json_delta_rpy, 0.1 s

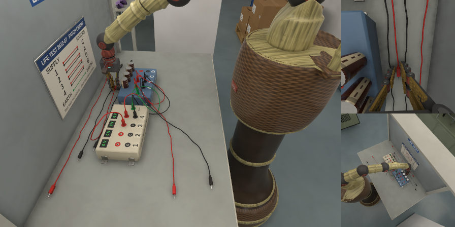R 770 -279 21, 2 -10 -100, 99 -16 3, 17. Base. Camera 550 733 730, -7 -73 -68, -100 9 0

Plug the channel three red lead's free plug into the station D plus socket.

{"arm": {"grip": 0.07}}
